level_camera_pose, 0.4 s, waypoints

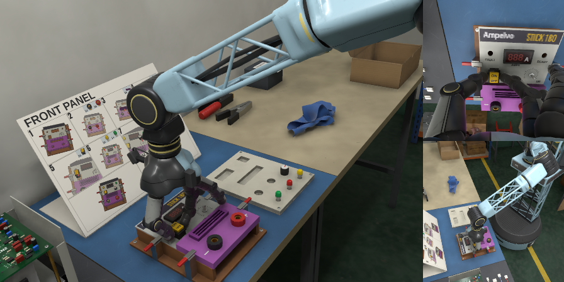R -113 549 647, -1 100 0, 62 0 78, 24, tips 0 -23 176, 30 114 164, 0 24 178, -30 114 164. Camera 621, -4 48 87, 100 7 0
R472637412499600500562500578024t500500500i500500500m500500500r500500500

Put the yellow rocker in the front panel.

R472636412500600500562500578037t500493500i500506496m500505500r500507496
